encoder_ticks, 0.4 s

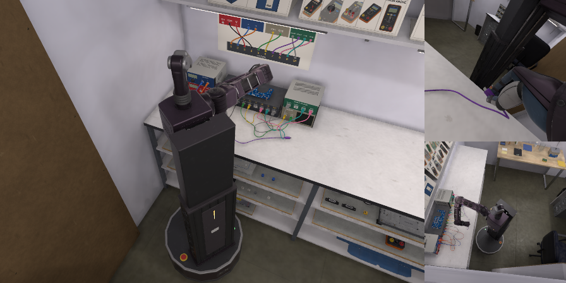R joints 78 80 -117 115 -70 73 74, 215 -297 928, -16 -9 -98, -69 72 4, 3, tips 15 31 104, 15 47 106, 4 45 106, -10 38 103, -23 40 91. Torso joints 767. Base. Camera -767 311 2125, 58 -31 -76, -50 -86 -3
2938,2959,713,3360,1251,2882,2887,3,15,31,104,15,47,106,4,45,106,-10,38,103,-23,40,91,767,0,0,2048

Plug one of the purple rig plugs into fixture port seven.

3091,2568,585,3503,1219,2926,3084,0,16,55,93,17,30,99,4,37,102,-10,38,103,-23,40,91,766,0,0,2048
